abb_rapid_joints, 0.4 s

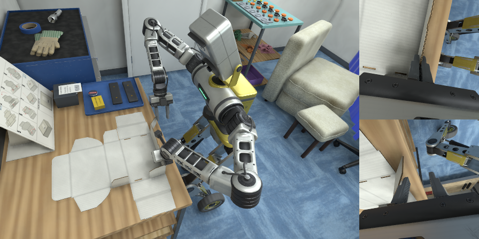R joints 123 48 -128 143 -83 41 -5, 266 -83 70, -1 42 -91, -100 -1 0, 43. L joints 113 60 -122 129 -76 51 -30, 339 140 56, 1 -42 -91, -100 -1 -1, 3. Torso joints 297. Base. Camera 535 646 902, -31 -61 -73, -93 35 10
T_ROB_R: MoveAbsJ [122.8,48.1,-127.7,142.9,-83.4,41.0,-5.3], vmax, fine, tool0;
T_ROB_R: g_MoveTo 43.1;
T_ROB_L: MoveAbsJ [113.1,60.0,-122.1,129.0,-76.3,51.4,-29.9], vmax, fine, tool0;
T_ROB_L: g_MoveTo 2.5;
Set_torso [297.2];
Set_base [0.0,0.0,0.0];

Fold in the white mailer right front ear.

T_ROB_R: MoveAbsJ [115.6,53.4,-124.0,133.3,-78.6,46.8,-20.2], vmax, fine, tool0;
T_ROB_R: g_MoveTo 71.2;
T_ROB_L: MoveAbsJ [112.6,59.9,-122.3,128.8,-76.7,51.0,-29.9], vmax, fine, tool0;
T_ROB_L: g_MoveTo 0.0;
Set_base [0.1,0.1,0.0];
